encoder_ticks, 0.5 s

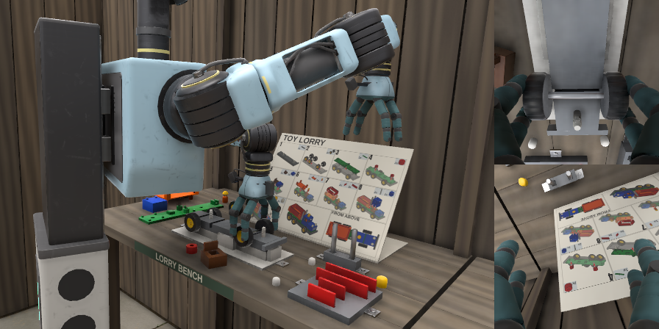R joints 117 14 -105 57 -64 97 132, 562 -95 306, 0 0 -100, 0 100 0, 112, tips 19 -66 131, 19 66 131, -19 66 131, -19 -66 131. L joints 71 22 -89 121 -108 94 115, 307 7 66, 0 0 -100, 96 29 0, 91, tips 19 52 131, 19 -55 131, -19 -54 132, -19 53 132. Torso joints 653. Base. Camera -180 -782 389, 49 85 -18, 87 -49 4
3374,2203,853,2695,1319,3156,3545,112,19,-66,131,19,66,131,-19,66,131,-19,-66,131,2859,2298,1034,3424,816,3113,3360,91,19,52,131,19,-55,131,-19,-54,132,-19,53,132,653,0,0,2048

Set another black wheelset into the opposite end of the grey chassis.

3374,2203,853,2695,1319,3156,3545,112,19,-66,131,19,66,131,-19,66,131,-19,-66,131,2845,2300,1016,3416,792,3096,3354,76,19,42,132,19,-37,132,-19,-37,133,-19,38,133,653,0,0,2048
